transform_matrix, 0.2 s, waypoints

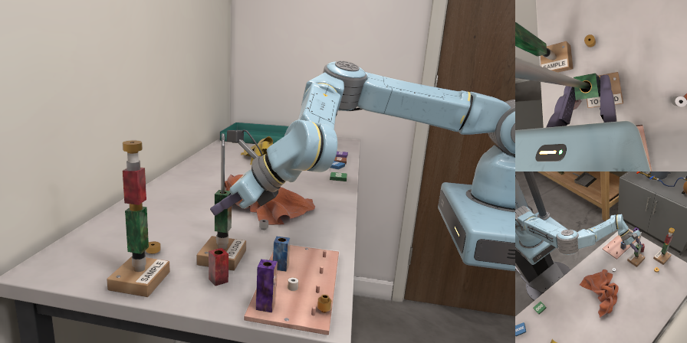R 646 335 113, 79 0 -62, -1 -100 -1, 36. Base. Camera 420 1055 399, 21 -93 -29, -97 -23 3
matrix: 0.616 -0.012 0.788 0.646 -0.015 -1.000 -0.004 0.335 0.787 -0.009 -0.616 0.113; gripper: 0.036
base: 0.000 0.000 0.000

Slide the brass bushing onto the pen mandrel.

matrix: 0.616 -0.012 0.787 0.640 -0.015 -1.000 -0.004 0.333 0.787 -0.009 -0.616 0.114
